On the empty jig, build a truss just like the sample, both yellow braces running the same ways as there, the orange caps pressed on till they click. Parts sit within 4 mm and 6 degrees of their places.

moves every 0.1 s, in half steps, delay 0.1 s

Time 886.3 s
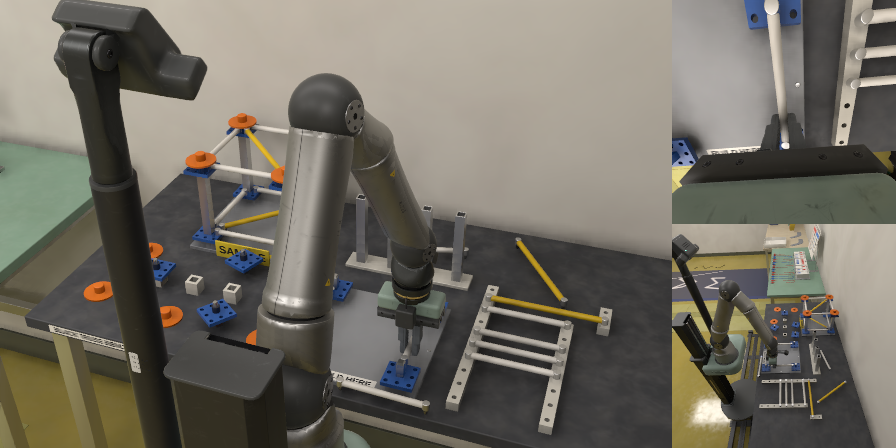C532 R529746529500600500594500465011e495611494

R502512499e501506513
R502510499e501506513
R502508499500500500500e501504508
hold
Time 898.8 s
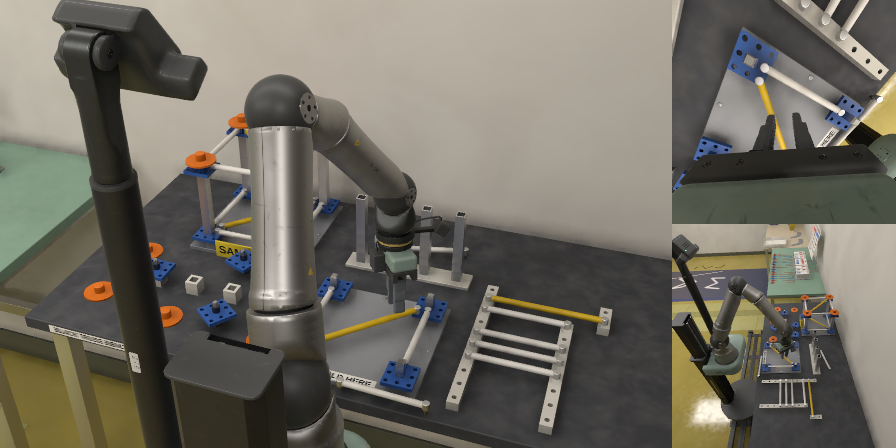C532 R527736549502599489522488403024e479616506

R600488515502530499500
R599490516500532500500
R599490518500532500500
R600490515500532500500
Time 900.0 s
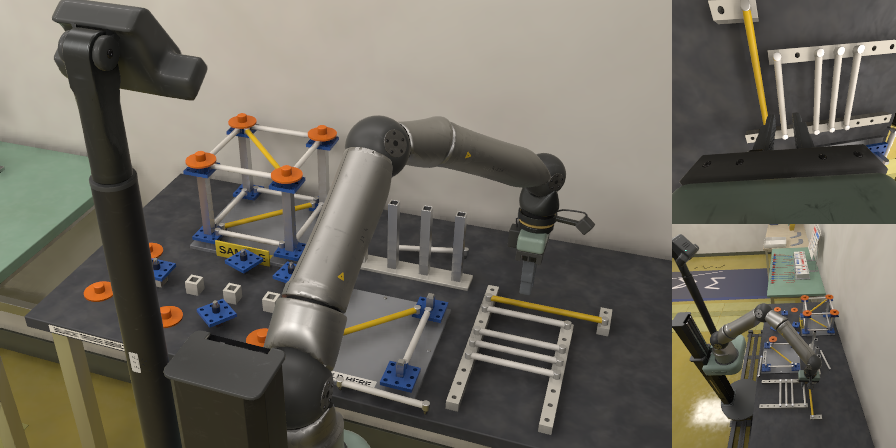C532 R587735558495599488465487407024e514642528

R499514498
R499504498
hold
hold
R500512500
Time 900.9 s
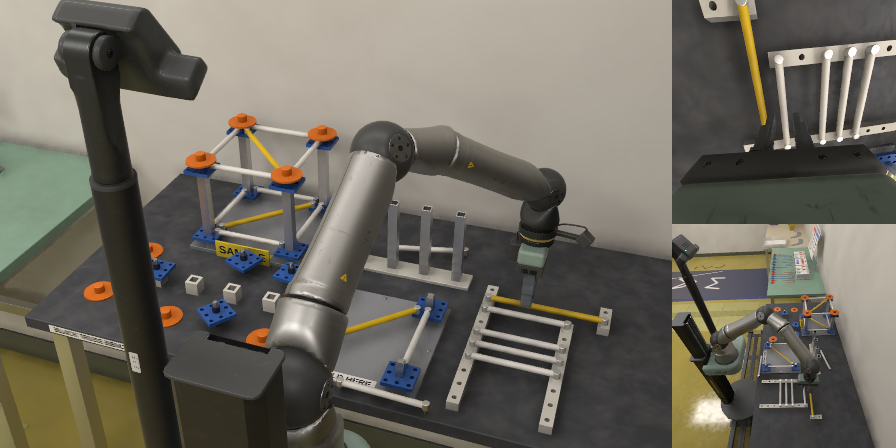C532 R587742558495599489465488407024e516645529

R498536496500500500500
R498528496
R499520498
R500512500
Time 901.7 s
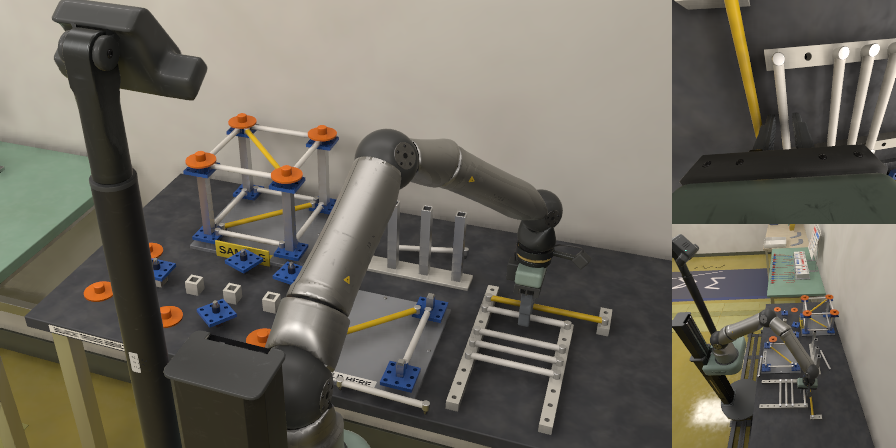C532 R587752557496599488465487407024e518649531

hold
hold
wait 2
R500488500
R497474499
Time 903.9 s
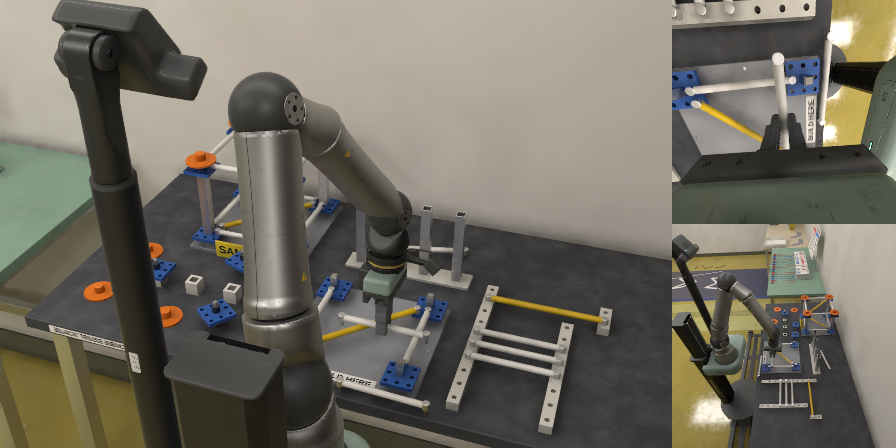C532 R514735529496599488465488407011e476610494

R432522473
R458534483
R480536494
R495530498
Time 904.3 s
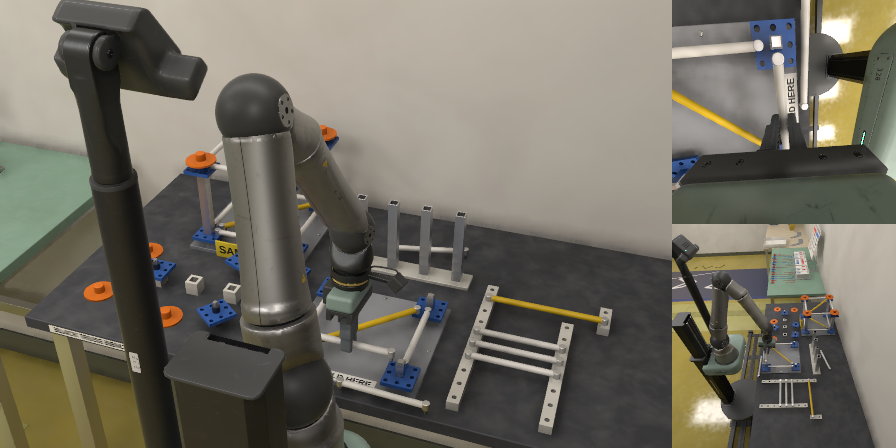C532 R501740524496599488465487407011e473608488

R503516501500500500500
hold
R500500500
hold
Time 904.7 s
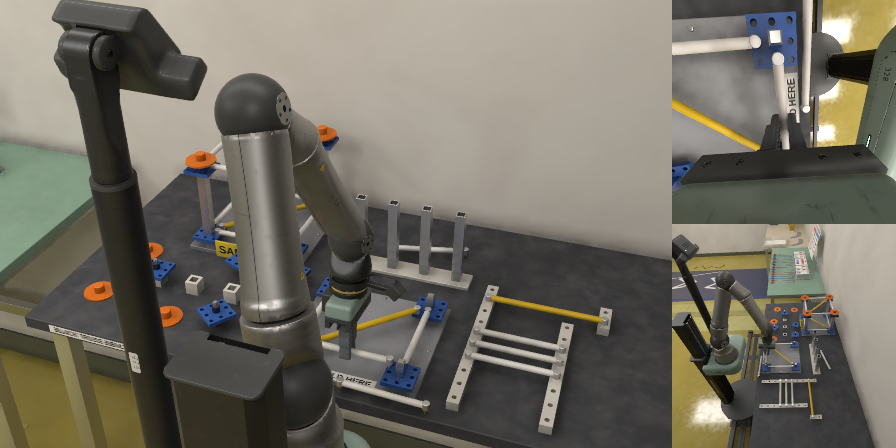C532 R501743524496599488465487407011e472610493

hold
R500504500502500499500
R499508503
R498510501
R500510500
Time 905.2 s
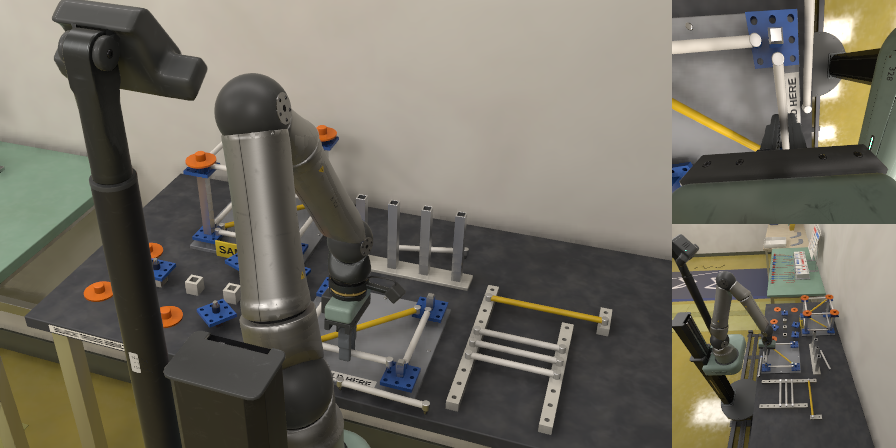C532 R501745524496599489465488407011e471610493

R500512500
R500512500
R500510500
R500510500
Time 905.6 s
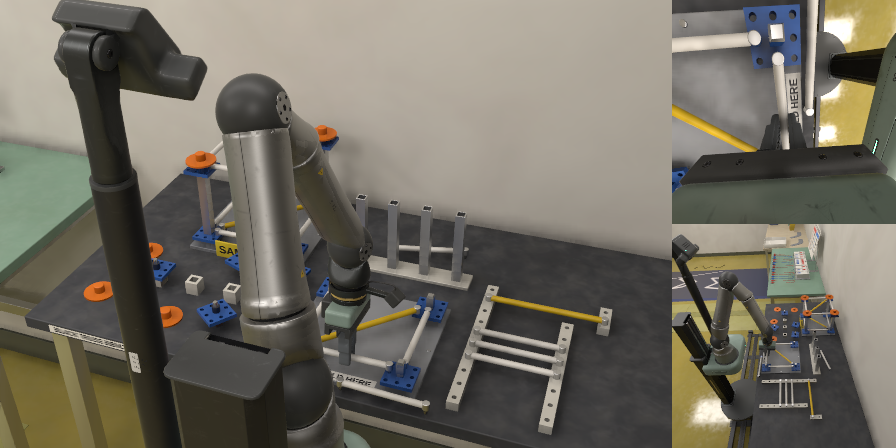C532 R501747524496599488465488407011e471611496

R500512500
R500508500
R500500500
hold
hold
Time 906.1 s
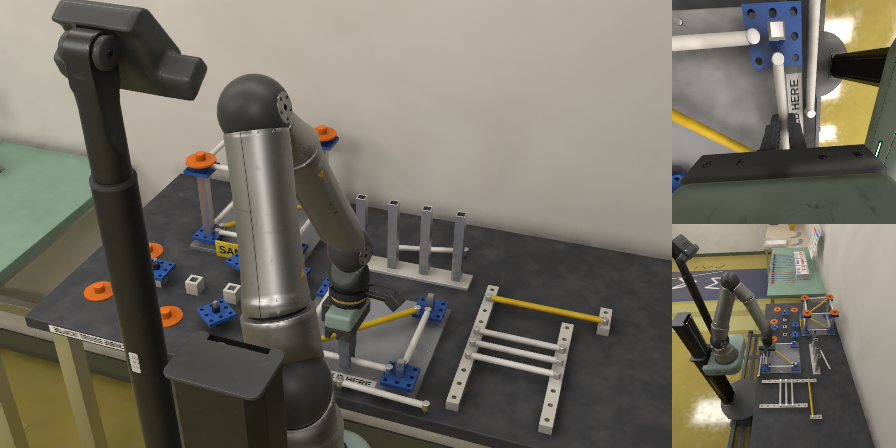C532 R501749524496599488465488407011e471612498

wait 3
R500500500500500500514
R500500500500500500513
hold
hold
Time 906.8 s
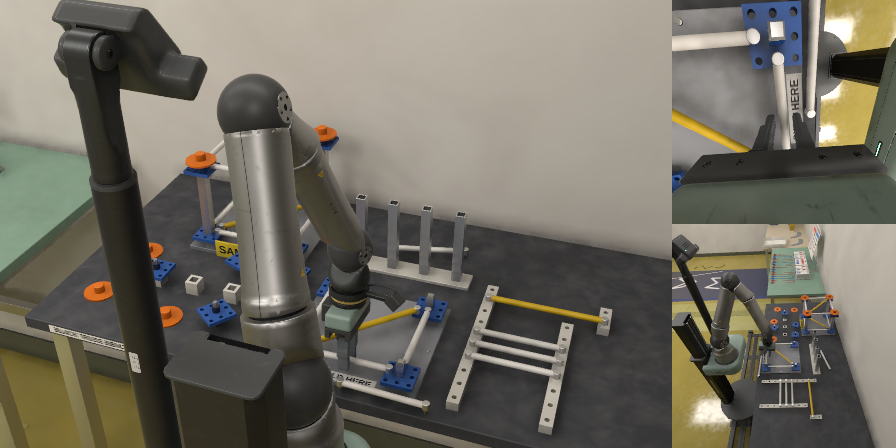C532 R501749524496599488465488407024e471612498

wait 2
R501490502
R501476502
R501456502
R501440502
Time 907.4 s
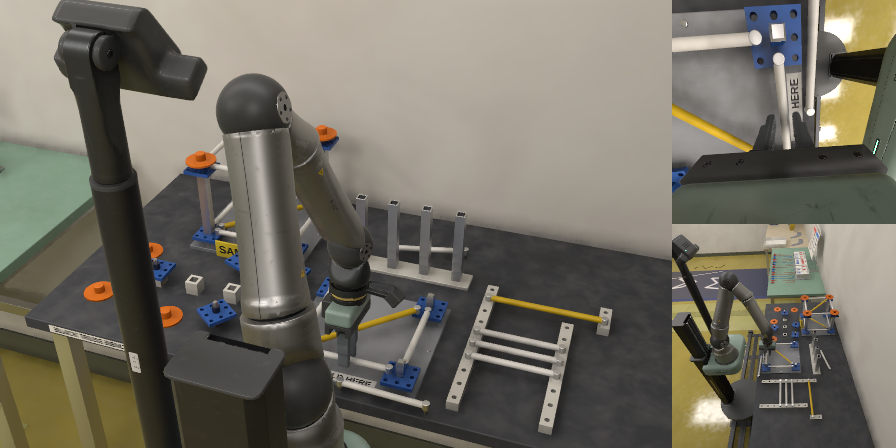C532 R501746525496599489465488407024e471611496

R500432500
R500432500500500500500
R500450500
R500470500
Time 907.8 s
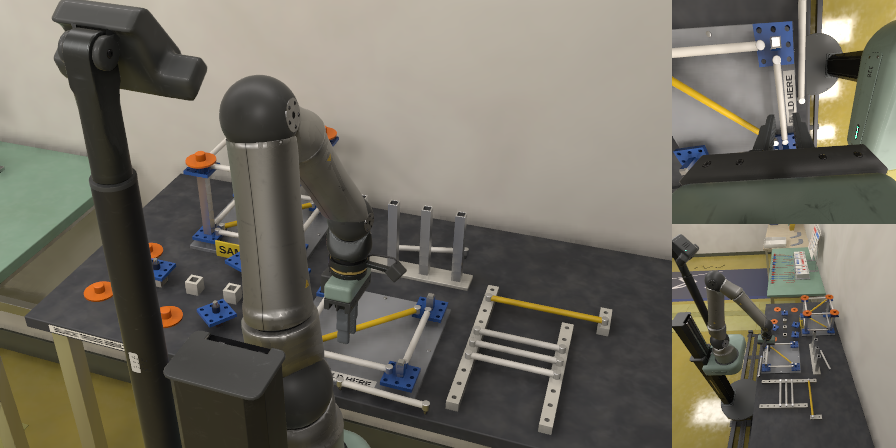C532 R501732525496599489465488407024e476605478

hold
R500496500
R500500500
hold
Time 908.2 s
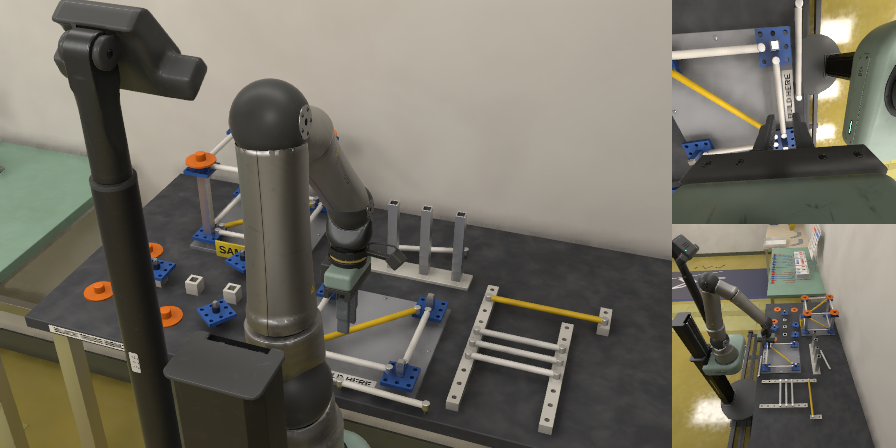C532 R501728525496599489465488407024e479604474

hold
B500507500
B500518500
B500531500
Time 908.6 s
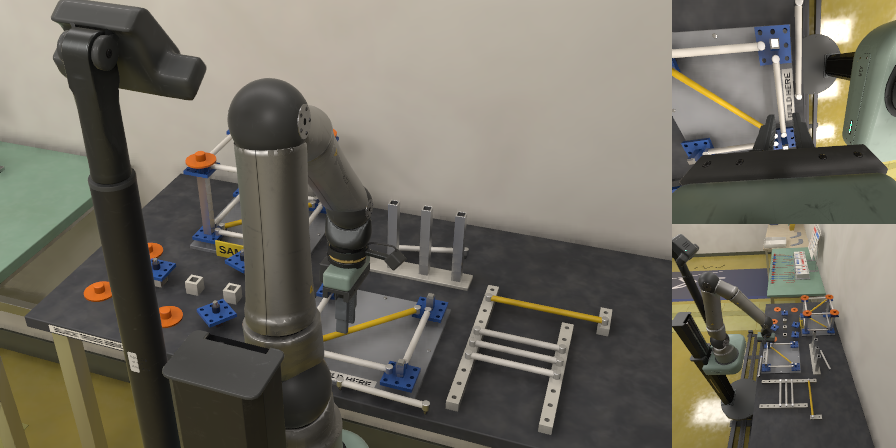C532 R499728525496599489465488407024e478604474

B500542500
B500551499
B500557499
B500560500
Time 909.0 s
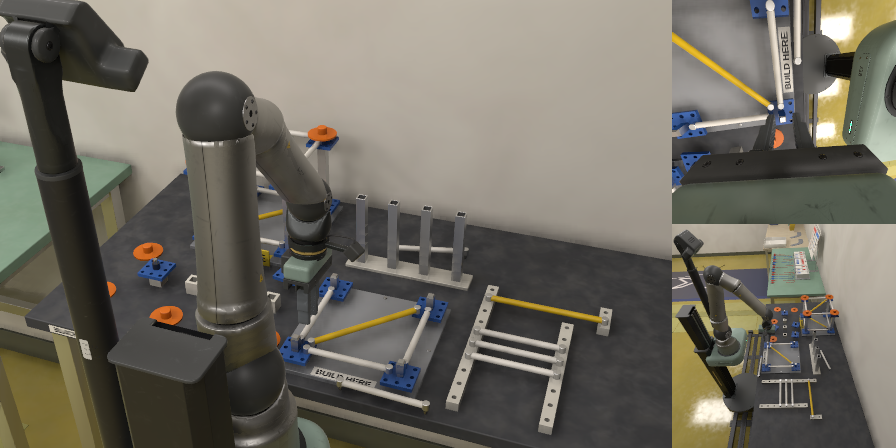C532 R481728532496599489465488407024e462604480

B500562500
B500560499
B500555499
B499548500
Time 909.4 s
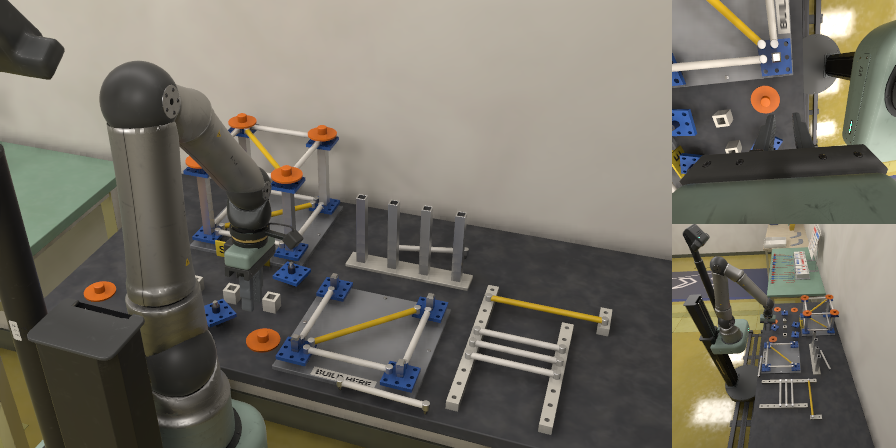C532 R455728542496599489465488407024e436604490

B499539500
B501528500
B500516500
hold
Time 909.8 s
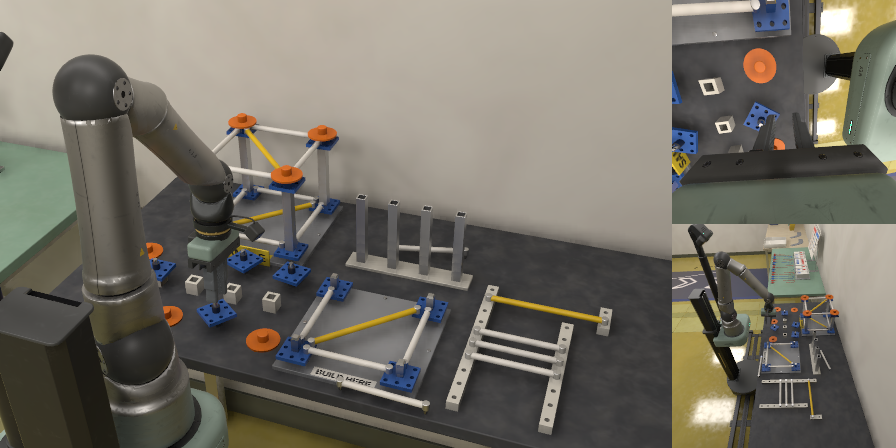C532 R440728548496599489465488407024e419604496

hold
hold
hold
hold
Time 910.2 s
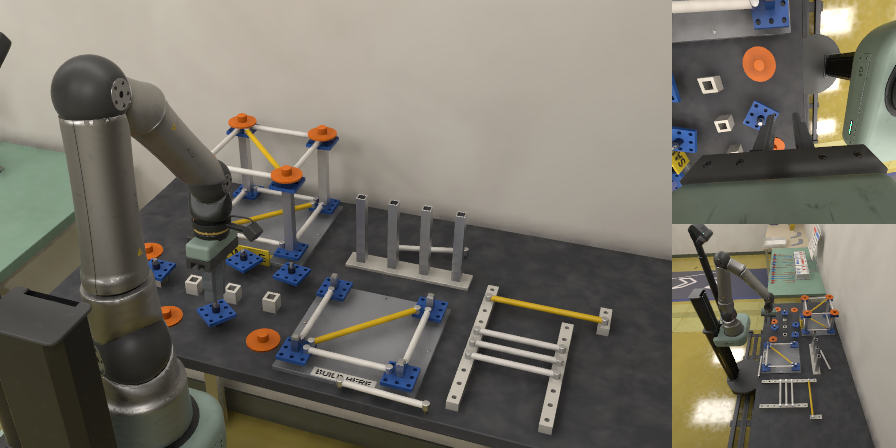C532 R440728547496599489465488407024e418604497

hold
R510500493
R524500485502500499500
R543502474504500498500
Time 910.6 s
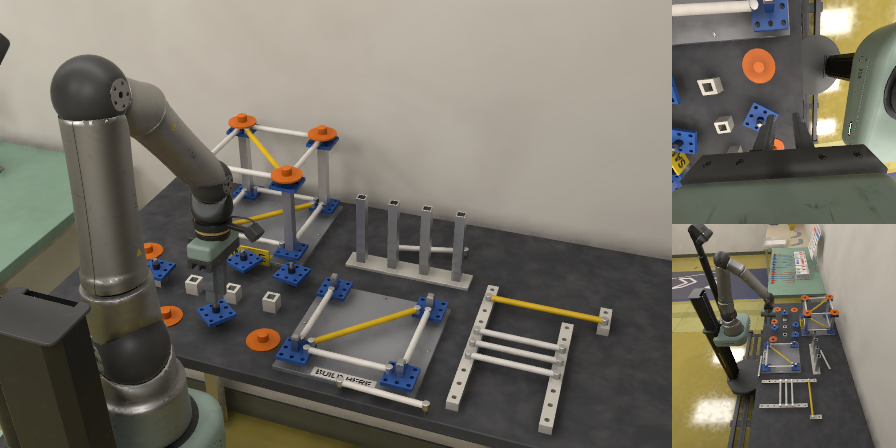C532 R442728546496599489465488407024e418604496

R562504462504500498500
R578504453505500498500
R585502450509502496500
R588504446509502496500
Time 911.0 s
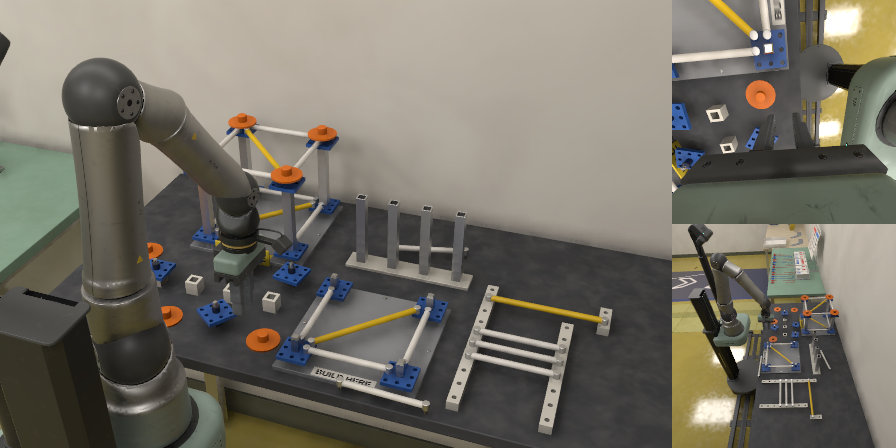C532 R456728538498600493465493407024e424603491

R589504448509502496500
R589504450511502495500
R590504447511500495500
R590506447508500494500
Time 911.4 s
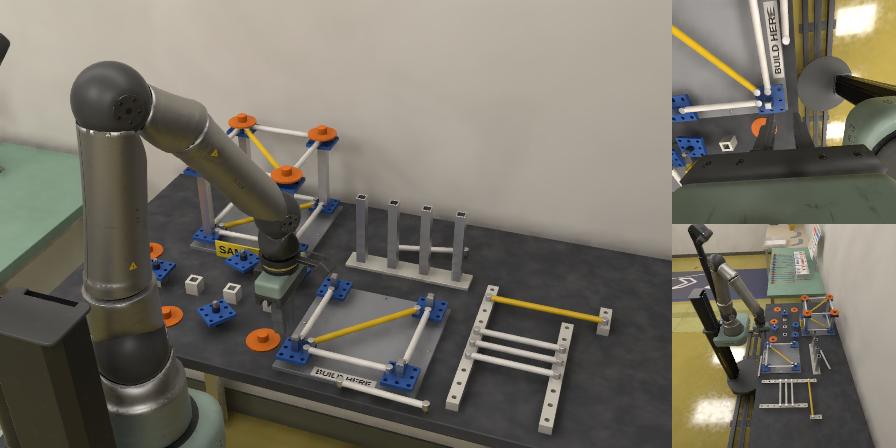C532 R476729526500600502463502407024e427603488

R589508450508502494500
R588512451509502496500e534518572
R584516452507500497500e551522565
R570522460505500496500e559522549
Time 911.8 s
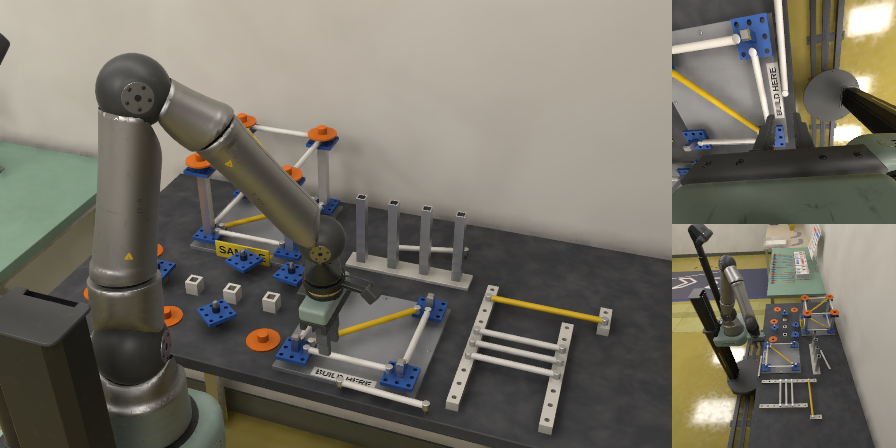C532 R496731514503600509462509408024e431605502

R553528470503500497500
R531530486
R512526497
R501514502502500499500
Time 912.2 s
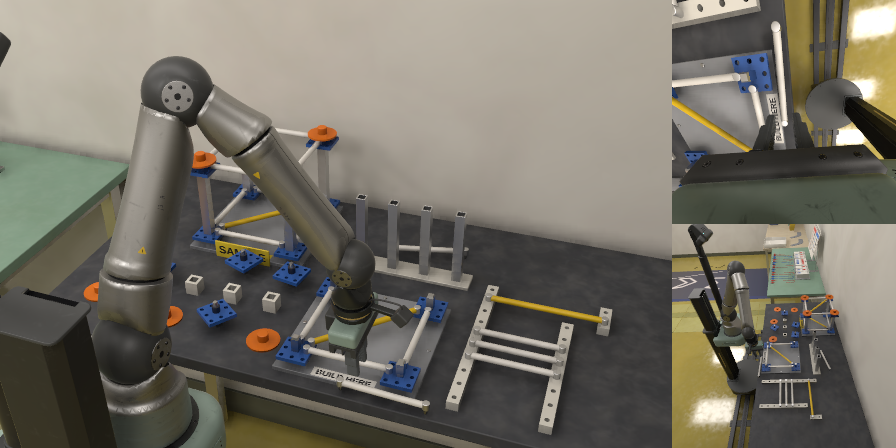C532 R506737509504599511463512408024e443610511

R500506500
hold
hold
R499510503
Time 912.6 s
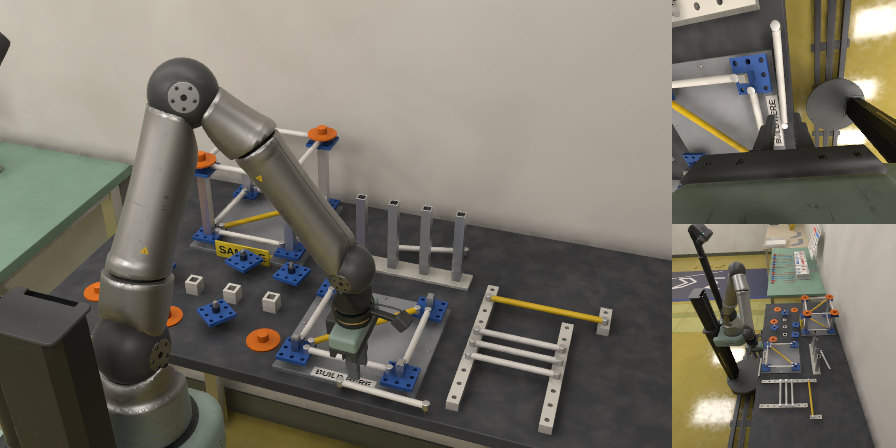C532 R505739509504599512463512408024e445611512

R498522505
R501534506
R501540506500502500500
R500540504
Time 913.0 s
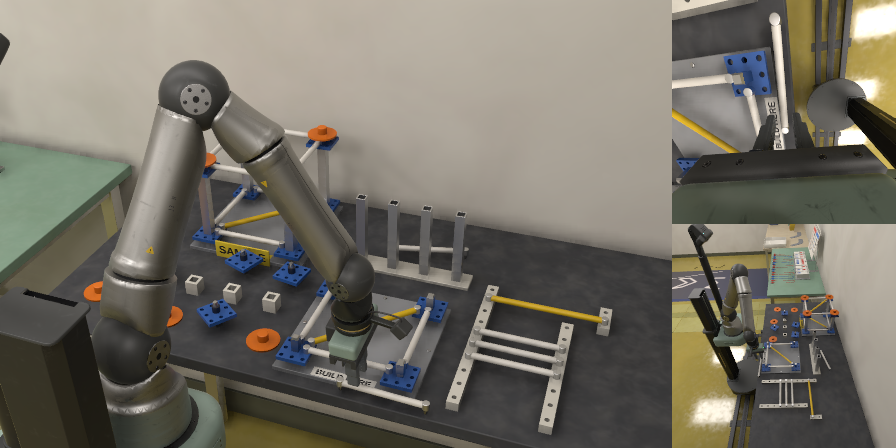C532 R505745510504599511463512408024e449613514

R500536504
R502526504
R501518502
R500512500
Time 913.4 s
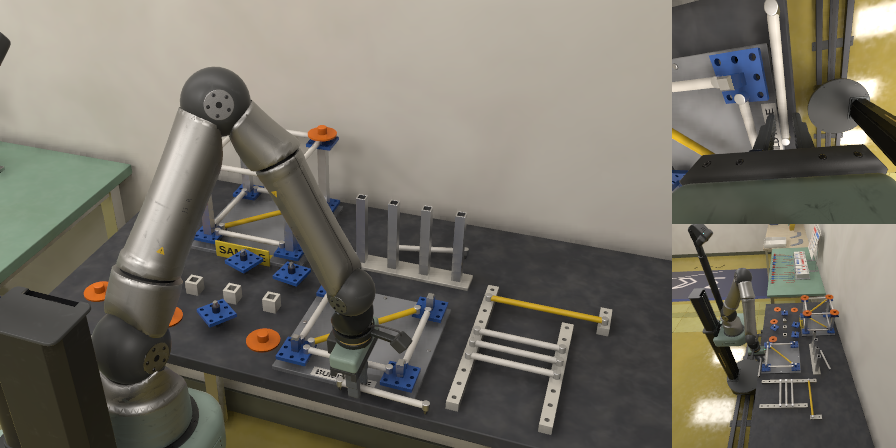C532 R506752511504599511462512408024e455617517

R500506500
hold
hold
R500500500500500500476
hold
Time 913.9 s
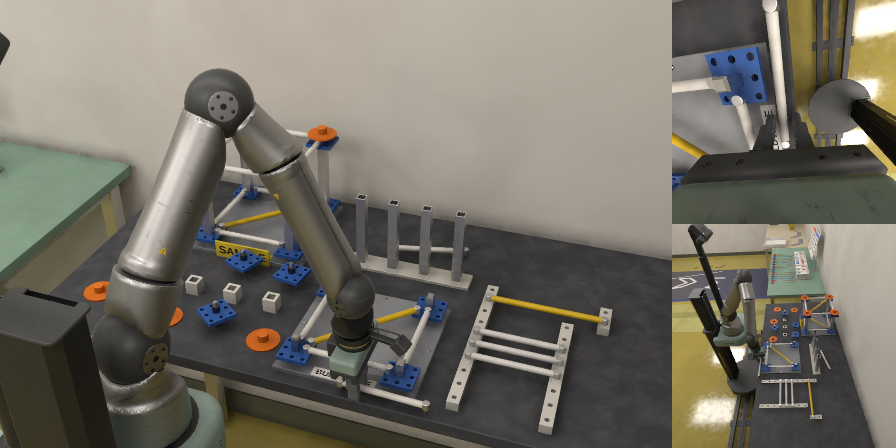C532 R506753511505599511462512408024e457618518

hold
hold
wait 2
R500488500
R501470502
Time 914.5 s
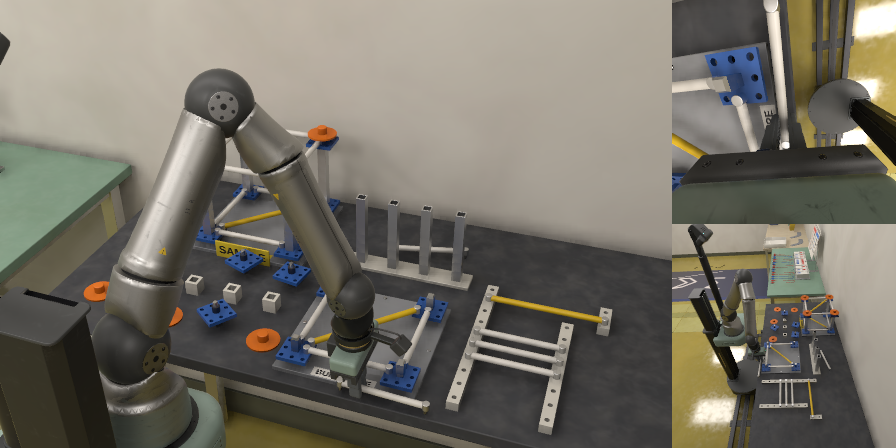C532 R506753511505599511462512408011e457618518

R500446509
R501430522
R503436551498498501500
R503456582e452496521
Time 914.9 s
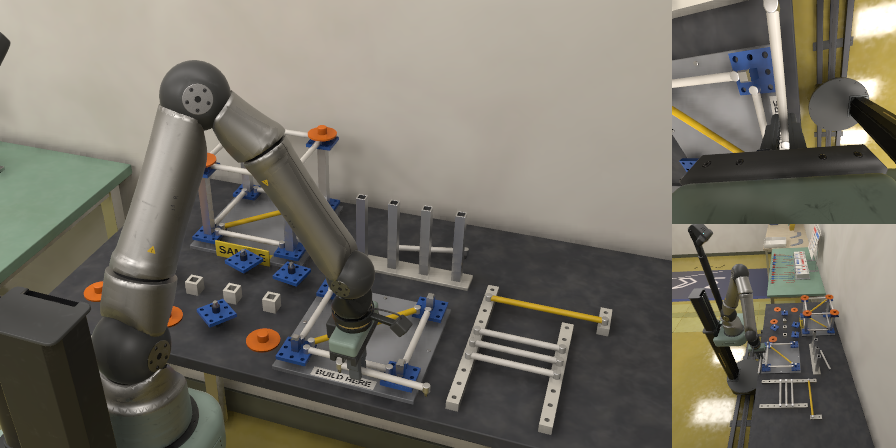C532 R506742514505599512462513408011e447613515

R504476599500498500500e467510539
R505488605
R504494609
R504496609500498500500
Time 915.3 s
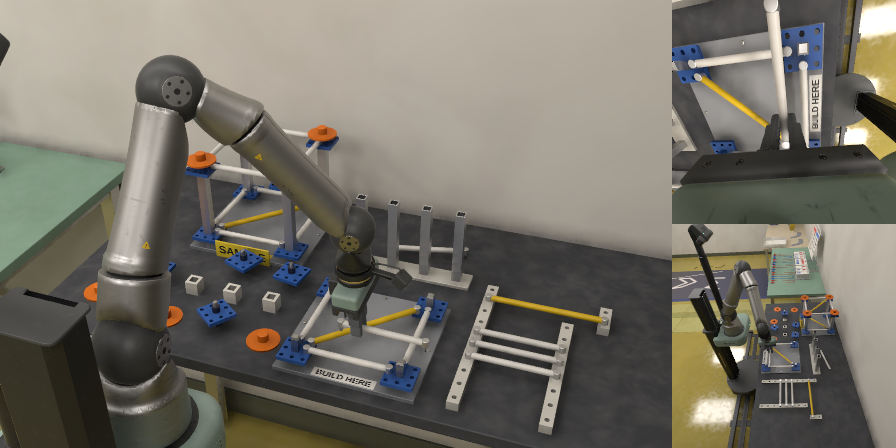C532 R507735534504599511463512408011e439614522

R504494608
R504494608502498499500
R503498606
R504506599
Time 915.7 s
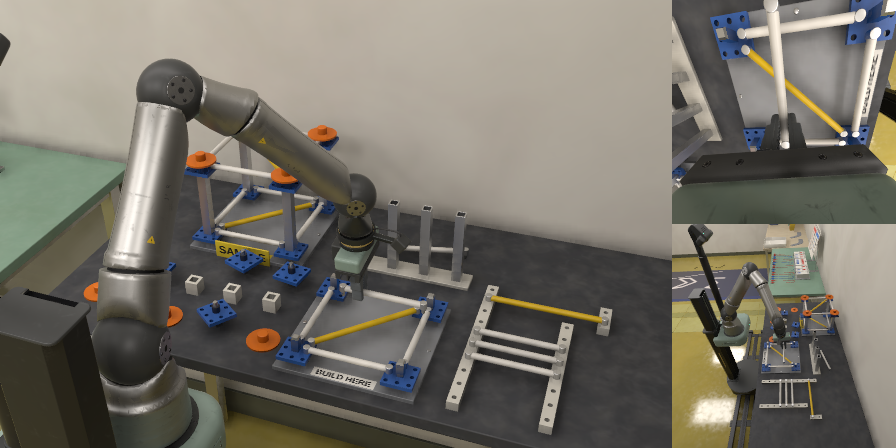C532 R507734558504599511464511407011e436620533

R502526574502498499500
R501542543
R504542518e510526528
R502532505
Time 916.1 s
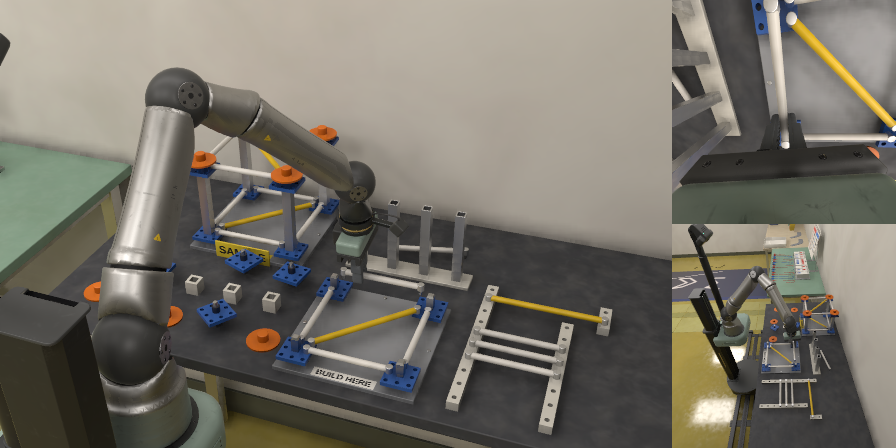C532 R508739575504599511465512407011e437627542

R500516500
hold
R499500498
hold
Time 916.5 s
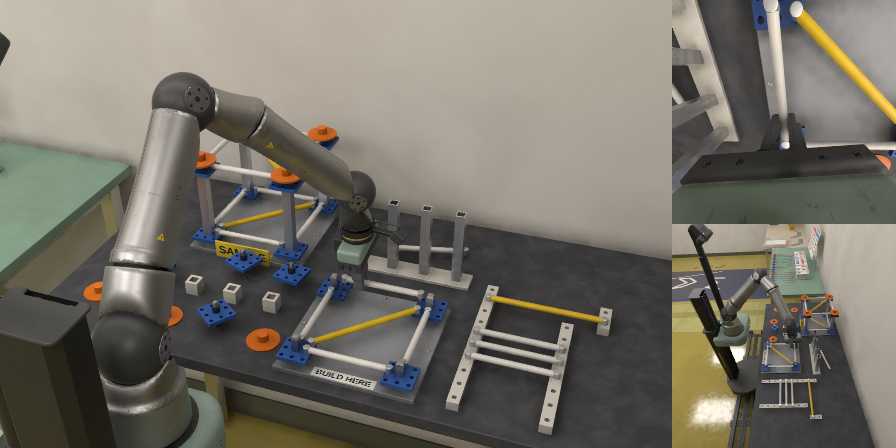C532 R508743576504599512465512407011e438630545

hold
R500504500
R500508500498500501500
R499510498
R500510500
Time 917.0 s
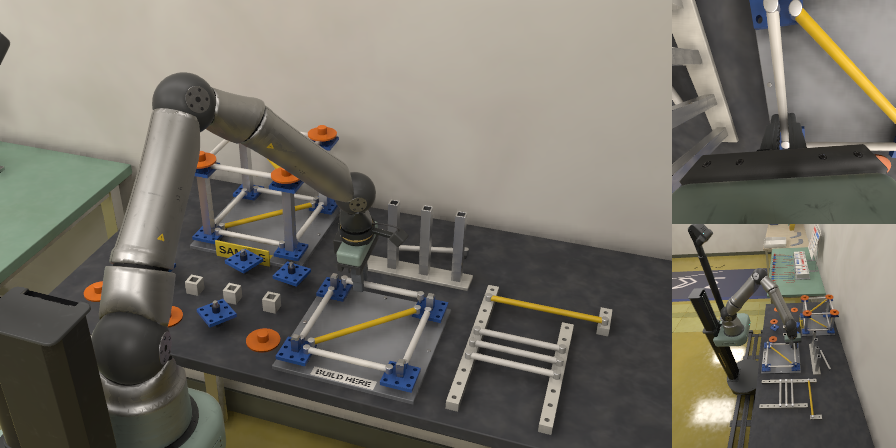C532 R508744576504599511465512407011e438630545

R500510500
R500512500
R500512500
R500510500
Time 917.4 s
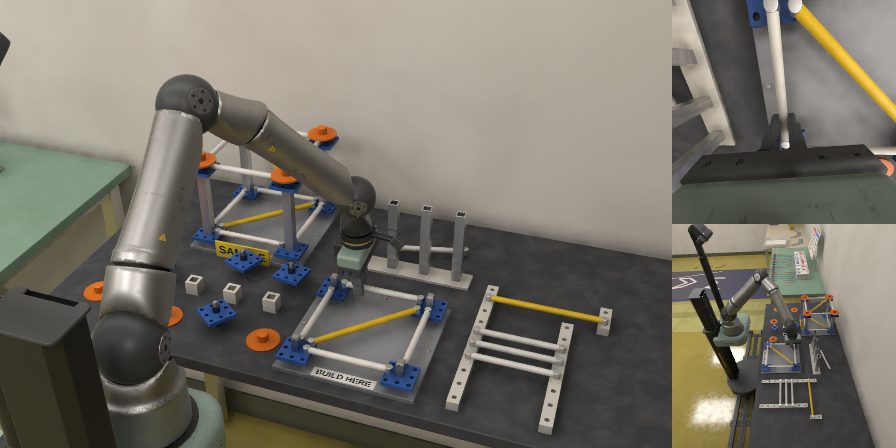C532 R508747575504599511465512407011e439631546

R500510500
R500510500
hold
R500500500
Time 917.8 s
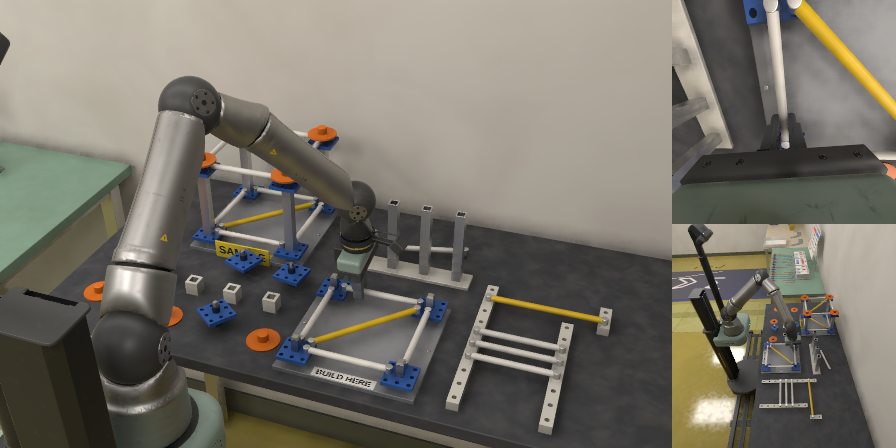C532 R508749575504599511465512407011e440632547

hold
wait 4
R502500499500500500514
R502500499500500500513
hold
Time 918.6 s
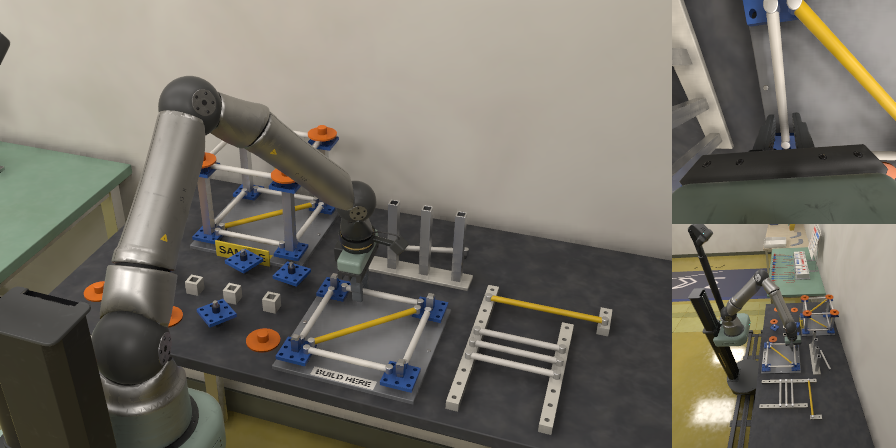C532 R508749575504599511465512407025e440632547

hold
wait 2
R499488498
R499472498500500500514
R498448501
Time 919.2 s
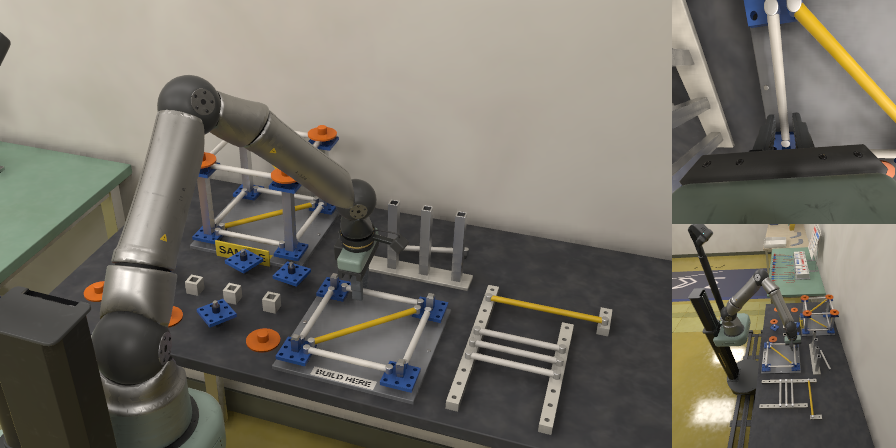C532 R508747575504599511465512407024e440632546

R497426508498500501500
R499414522496500502500
R501412543495500502500
R502418560493500503500
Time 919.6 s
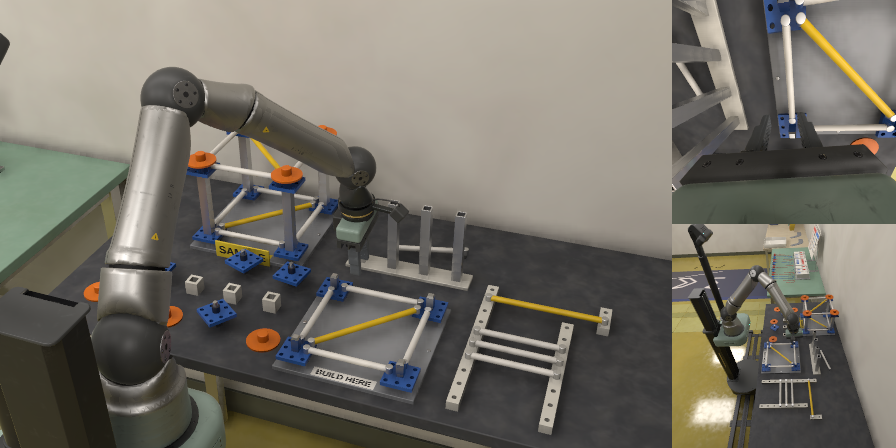C532 R508730579503600509465510407038e435626542

R504424568493500503500
R505430576495500502500
R504436579495500502500e510534533
R505442581495500502500
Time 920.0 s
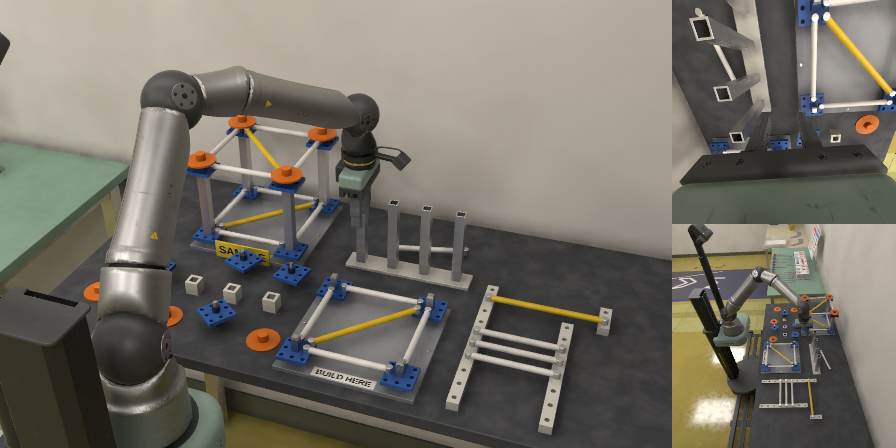C532 R509713594501600504465505406038e434629545

R504450579495498502500
R504470564
R503496547498500501500
R502514525
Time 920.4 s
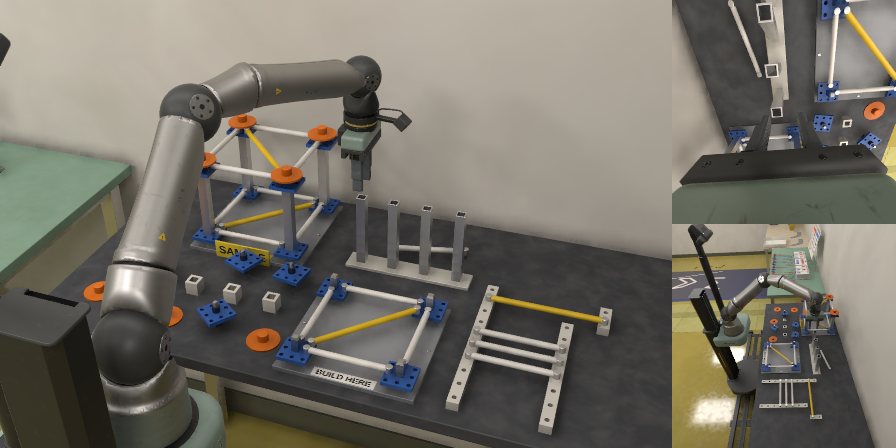C532 R509704610500600500466500406038e439637552

R501524508
hold
R500506500
hold
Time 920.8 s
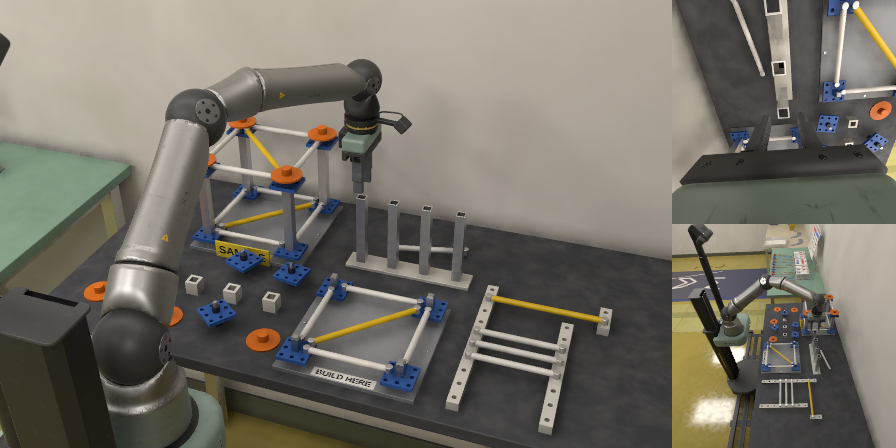C532 R510707612500600500465500406038e440641554

hold
R499512503
R499524503
R498536501
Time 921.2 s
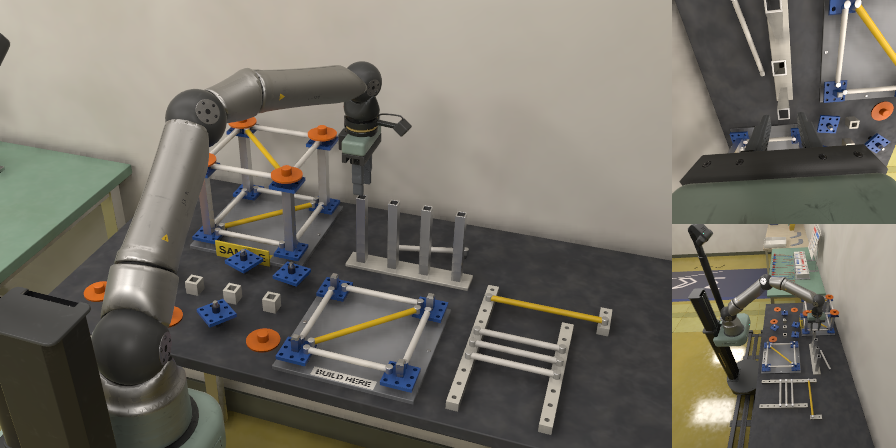C532 R510709612500600500465500406038e440641554

R498540501
R498540501500498500500
R500536500
R500528500
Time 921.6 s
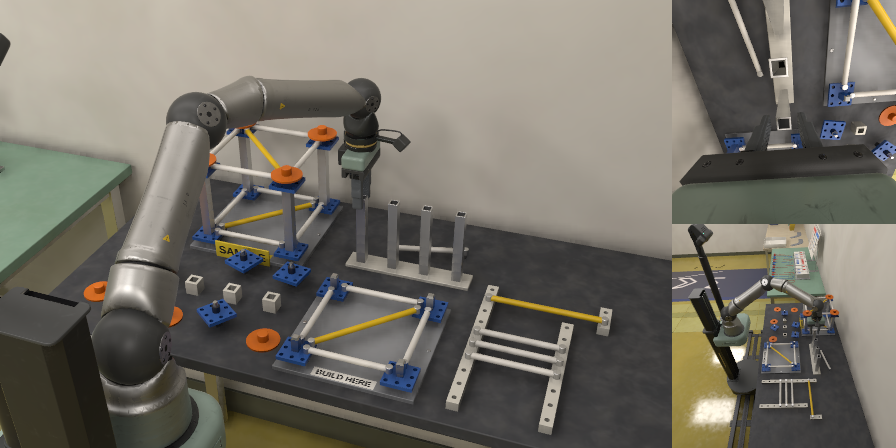C532 R509718612500600500466500406038e440643556

R500522500
R500512500
R500504500
hold
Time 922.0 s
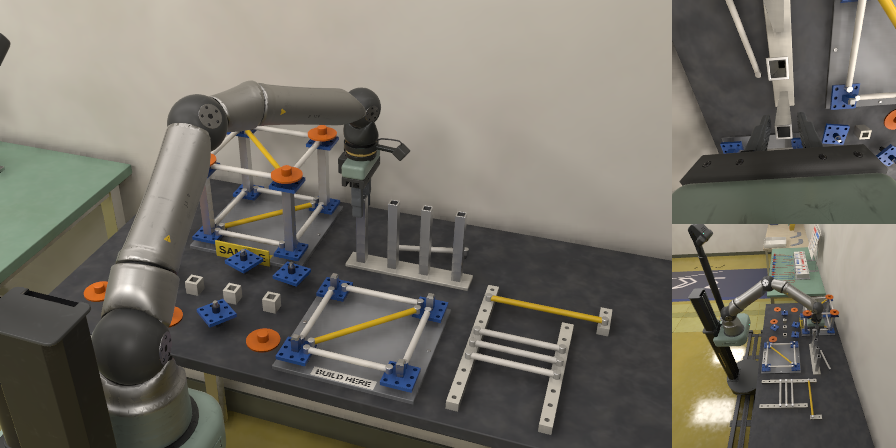C532 R509722612500600500466500406038e440644557

R500500500500500500462
hold
hold
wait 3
R500490500
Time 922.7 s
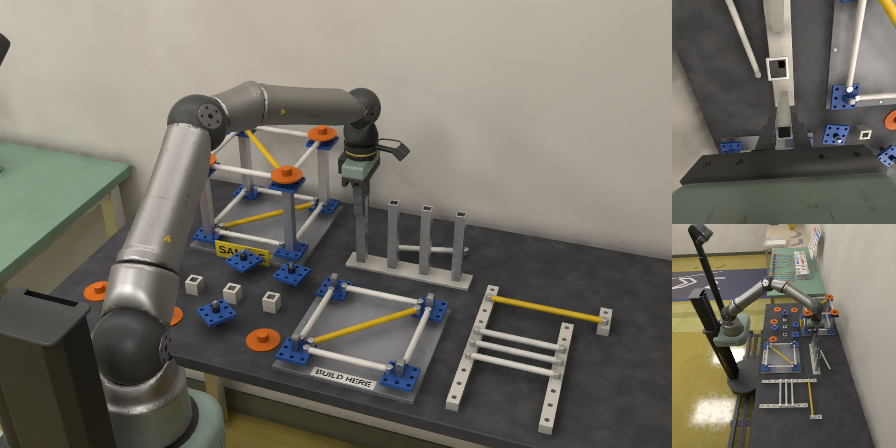C532 R509722612500600500466500406020e440644557

R500474500
R499454494e494486492
R495440483e487474486
R482440460
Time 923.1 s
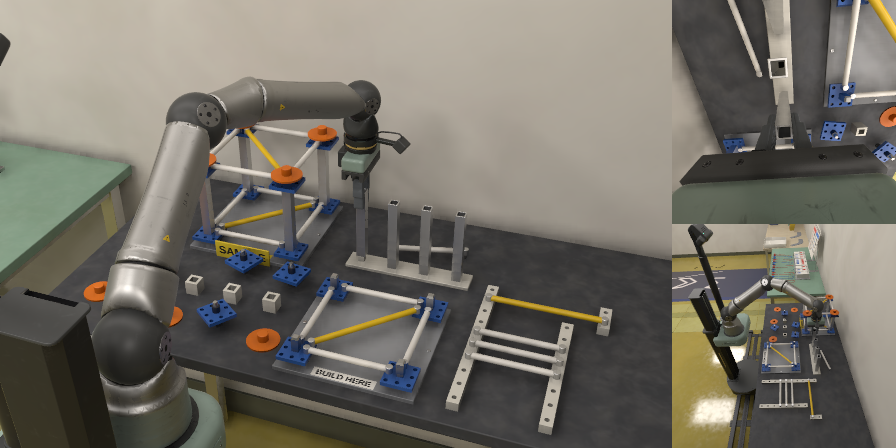C532 R509716612500600500466500406020e439643556

R474446435
R466458419
R463470411
R464478409
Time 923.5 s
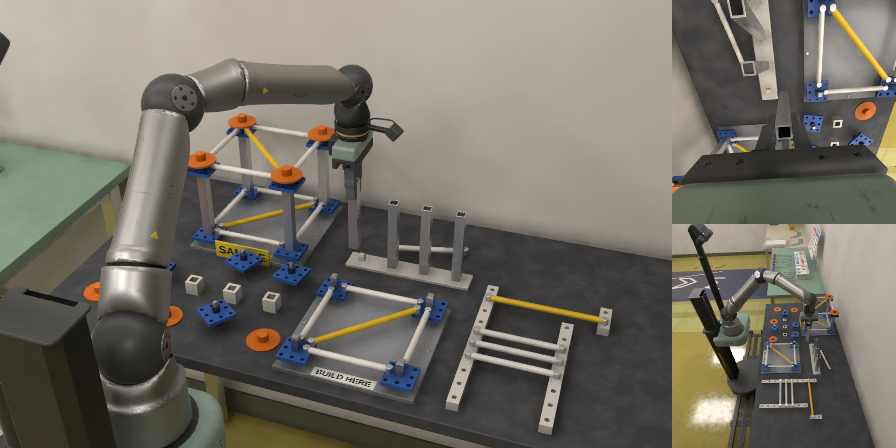C532 R504705599500600501466501406020e432629546

R463484407
R463488405e464448428
R461490406e468452422
R462492408498502501500
